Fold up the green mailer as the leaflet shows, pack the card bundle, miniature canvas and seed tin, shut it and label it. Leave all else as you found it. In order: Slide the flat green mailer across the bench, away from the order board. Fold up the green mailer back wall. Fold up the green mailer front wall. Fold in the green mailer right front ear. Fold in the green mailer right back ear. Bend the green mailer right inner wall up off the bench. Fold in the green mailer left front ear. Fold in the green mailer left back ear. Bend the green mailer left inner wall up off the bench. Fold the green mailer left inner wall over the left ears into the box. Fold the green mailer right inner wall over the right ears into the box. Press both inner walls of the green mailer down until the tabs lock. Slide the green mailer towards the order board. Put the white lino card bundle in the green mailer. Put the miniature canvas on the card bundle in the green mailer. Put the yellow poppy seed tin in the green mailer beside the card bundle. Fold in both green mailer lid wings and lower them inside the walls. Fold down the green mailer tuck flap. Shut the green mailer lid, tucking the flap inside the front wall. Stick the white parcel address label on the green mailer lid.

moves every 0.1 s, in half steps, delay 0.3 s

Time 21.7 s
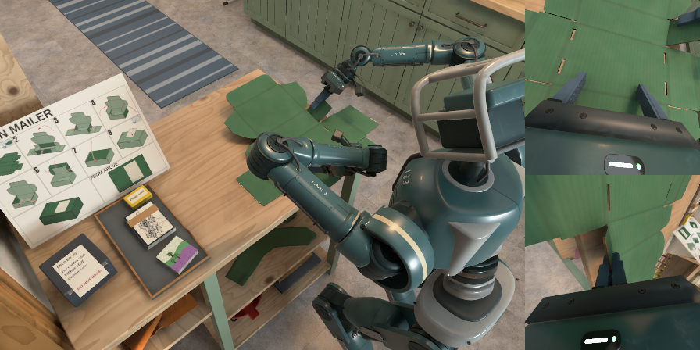C550 R542723506433568471463435433004e651675505 L544728454451565558576500564090e504663400

R518494480535440547500
R516496480543438541500
R516500480551440537500
R516504480559446533500e484498502
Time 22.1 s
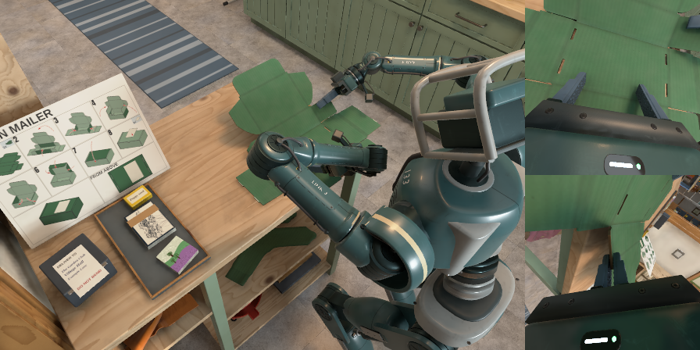C550 R546720504422544457511441420006e660690505 L544728454451566558576500564090e504663400

R516508482563456529500
R518512480567474527500
R518516482567492527500
R518520482565500529500
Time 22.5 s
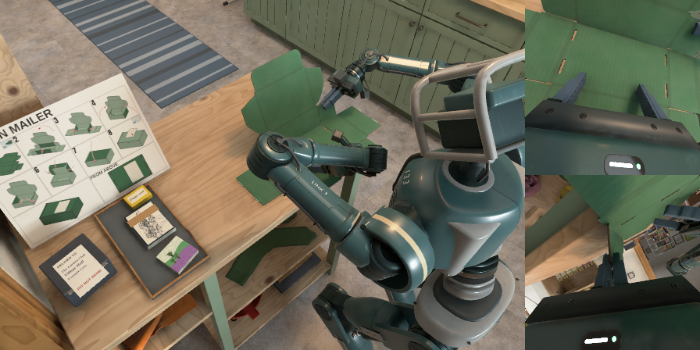C550 R549718501430541441555478419006e657694505 L544728453451566558576500565090e504663400

R516524486561504529500
R514526490557504529500
R512526494553506529500
R508524496547506529500
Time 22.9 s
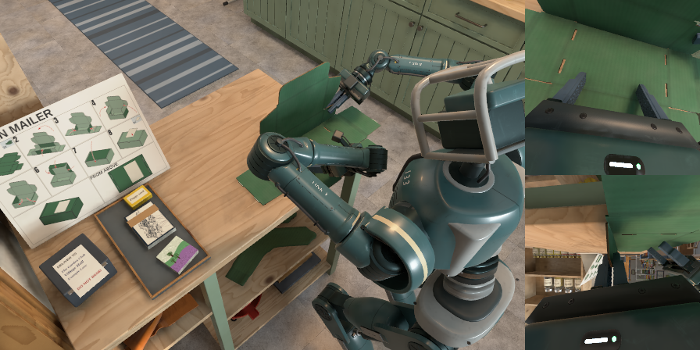C550 R552718496426551455563526427006e666692504 L544728453451566558576500564090e504663400

R506522500539506525500
R502516504524504515500
R498510508506502502500
R490502516480502480500
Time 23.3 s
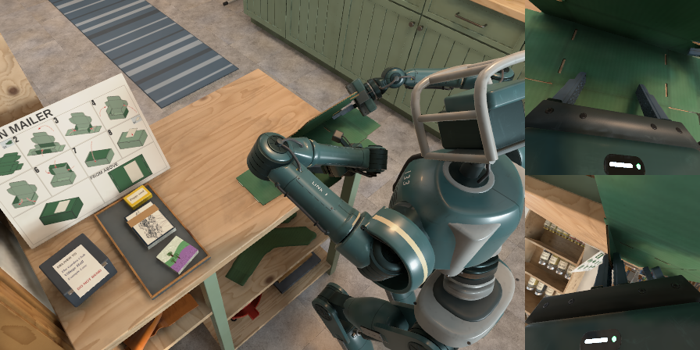C550 R555721493415546476551563441005e677693500 L544728453451566558576500565090e504663400

R484494522457502461507e450482521
R481490528443502447500e427478528
R479490528437502443510e411478528
R477494529437502443500e401482524
